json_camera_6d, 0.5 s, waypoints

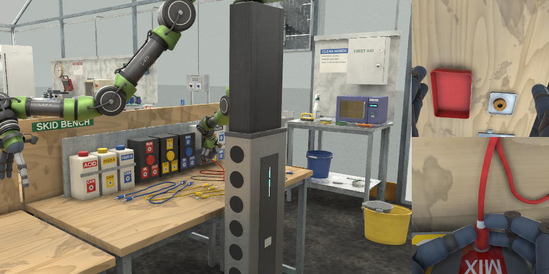R 19 144 2283, -8 97 23, -61 13 -78, 8, tips 0 -12 126, 12 11 130, -12 14 131. L -606 131 1239, 0 99 16, 75 10 -65, 126, tips 0 75 145, 12 -74 147, -12 -74 147. Base. Camera 546, 0 -99 -16
{"right": {"position": [0.019, 0.144, 2.283], "rotation": [0.787, 0.202, -0.583, -0.611, 0.131, -0.780], "gripper": 0.008, "thumb": [0.000, -0.012, 0.126], "index": [0.012, 0.011, 0.130], "middle": [-0.012, 0.014, 0.131]}, "left": {"position": [-0.606, 0.131, 1.239], "rotation": [0.660, -0.121, 0.742, 0.751, 0.103, -0.652], "gripper": 0.126, "thumb": [0.000, 0.075, 0.145], "index": [0.012, -0.074, 0.147], "middle": [-0.012, -0.074, 0.147]}, "base": [0.000, 0.000, 0.000]}

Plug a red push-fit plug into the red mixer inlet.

{"right": {"position": [0.020, 0.144, 2.284], "rotation": [0.787, 0.202, -0.583, -0.612, 0.130, -0.780], "gripper": 0.028, "thumb": [0.000, -0.023, 0.130], "index": [0.012, 0.023, 0.131], "middle": [-0.012, 0.022, 0.131]}, "left": {"position": [-0.606, 0.131, 1.239], "rotation": [0.660, -0.121, 0.742, 0.751, 0.102, -0.652], "gripper": 0.126, "thumb": [0.000, 0.075, 0.145], "index": [0.012, -0.074, 0.147], "middle": [-0.012, -0.074, 0.147]}, "base": [0.000, 0.000, 0.000]}
